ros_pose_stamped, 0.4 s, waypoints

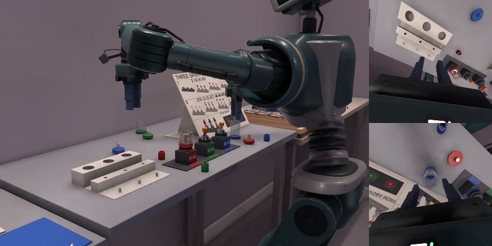R 390 -240 101, 0 0 -100, -71 70 0, 58. L 420 320 217, 0 0 -100, 26 -97 0, 31. Base. Camera -346 1084 406, 59 -78 -22, -80 -60 0
right_pose: {position: {x: 0.3903, y: -0.2400, z: 0.1006}, orientation: {x: -0.385, y: 0.923, z: -0.001, w: 0.001}}
right_gripper: {position: 0.0581}
left_pose: {position: {x: 0.4201, y: 0.3201, z: 0.2165}, orientation: {x: -0.991, y: -0.131, z: 0.000, w: 0.001}}
left_gripper: {position: 0.0315}
base: {forward: 0.0000, left: 0.0000, turn_left: 0.000}

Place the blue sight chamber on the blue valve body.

right_pose: {position: {x: 0.3898, y: -0.2398, z: 0.0561}, orientation: {x: -0.384, y: 0.923, z: -0.002, w: 0.001}}
left_pose: {position: {x: 0.4202, y: 0.3200, z: 0.2167}, orientation: {x: -0.991, y: -0.131, z: 0.000, w: 0.001}}
base: {forward: 0.0002, left: 0.0001, turn_left: 0.000}
